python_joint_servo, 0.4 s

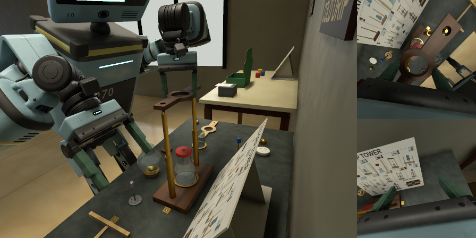R joints 61 61 -22 131 -128 91 45, 501 -335 302, 65 1 -76, 1 -100 0, 110. L joints 129 6 -86 86 -77 96 15, 457 -43 353, 1 0 -100, -92 -39 -1, 78. Torso joints 424. Base. Camera 760 -548 519, -49 78 -39, 86 50 -7
right.servo_j([1.068, 1.072, -0.379, 2.292, -2.231, 1.589, 0.788])
right.gripper.move(0.110)
left.servo_j([2.252, 0.097, -1.503, 1.500, -1.336, 1.675, 0.255])
left.gripper.move(0.078)
torso.move(0.424)
base.move(0.000, 0.000, 0.000)

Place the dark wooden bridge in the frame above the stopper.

left.servo_j([2.236, 0.100, -1.514, 1.512, -1.351, 1.658, 0.261])
left.gripper.move(0.068)
